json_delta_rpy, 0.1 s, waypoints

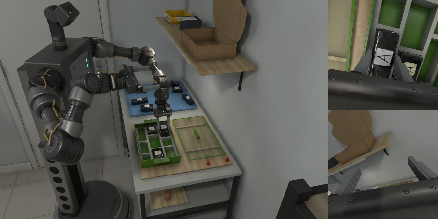R 536 -200 1435, 84 53 -7, 50 -82 -27, 110. L 533 184 896, 9 -27 -96, -95 -32 0, 51. Base. Camera 719 -1170 1919, -11 83 -55, 99 13 0

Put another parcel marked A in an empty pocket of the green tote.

{"right": {"position": {"x": -0.2, "y": 0.4, "z": 0.2}}, "left": {"position": {"x": 0.0, "y": -0.2, "z": -4.9}, "rotation": {"roll": -0.1, "pitch": -0.1, "yaw": 0.7}, "grip": 0.38}, "base": {"forward": 0.3, "left": 0.0, "turn_left": 0.0}}
